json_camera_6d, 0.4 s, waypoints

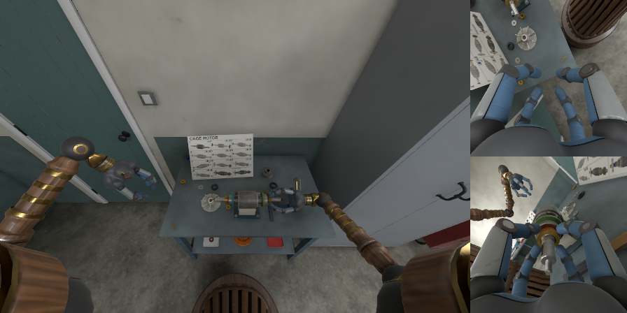R 196 236 857, -100 0 0, 0 80 60, 52, tips 0 -36 178, 36 0 178, 0 36 178, -36 0 178. L -397 150 702, 42 62 66, 27 60 -75, 47, tips 0 34 178, 33 0 179, 0 -33 179, -33 0 179. Base. Head 0 46. Camera 895, 0 -69 -72
{"right": {"position": [0.196, 0.236, 0.857], "rotation": [0.004, -0.596, 0.803, 0.001, 0.803, 0.596], "gripper": 0.052, "thumb": [0.000, -0.036, 0.178], "index": [0.036, 0.000, 0.178], "middle": [0.000, 0.036, 0.178], "ring": [-0.036, 0.000, 0.178]}, "left": {"position": [-0.397, 0.150, 0.702], "rotation": [0.865, -0.494, -0.086, 0.271, 0.604, -0.749], "gripper": 0.047, "thumb": [0.000, 0.034, 0.178], "index": [0.033, 0.000, 0.179], "middle": [0.000, -0.033, 0.179], "ring": [-0.033, 0.000, 0.179]}, "base": [0.000, 0.000, 0.000], "head": [-0.002, 0.804]}

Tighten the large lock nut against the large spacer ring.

{"right": {"position": [0.196, 0.237, 0.857], "rotation": [0.001, -0.994, 0.112, 0.000, 0.112, 0.994], "gripper": 0.056, "thumb": [0.000, -0.038, 0.179], "index": [0.038, 0.000, 0.179], "middle": [0.000, 0.038, 0.179], "ring": [-0.038, 0.000, 0.179]}, "left": {"position": [-0.397, 0.150, 0.702], "rotation": [0.865, -0.495, -0.087, 0.271, 0.604, -0.749], "gripper": 0.048, "thumb": [0.000, 0.034, 0.178], "index": [0.034, 0.000, 0.179], "middle": [0.000, -0.034, 0.179], "ring": [-0.033, 0.000, 0.179]}, "base": [0.000, 0.000, 0.000], "head": [-0.004, 0.807]}
